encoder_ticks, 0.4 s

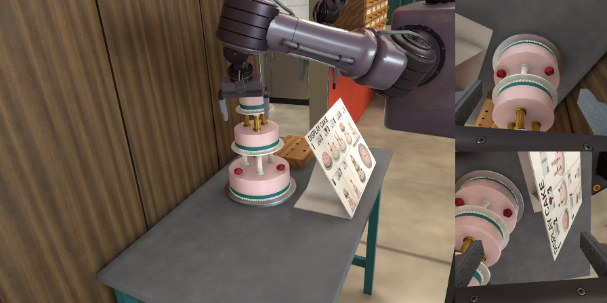R joints 135 51 -117 118 -70 34 69, 426 -155 398, 0 26 -97, -100 0 0, 110. L joints 121 47 -112 108 -69 20 93, 500 155 358, 13 -23 -97, 86 50 0, 110. Torso joints 836. Base. Camera -124 955 696, 61 -68 -40, -77 -63 -10
3583,2628,712,3388,1255,2438,2838,110,3425,2583,778,3275,1260,2275,3111,110,836,0,0,2048

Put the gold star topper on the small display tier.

done
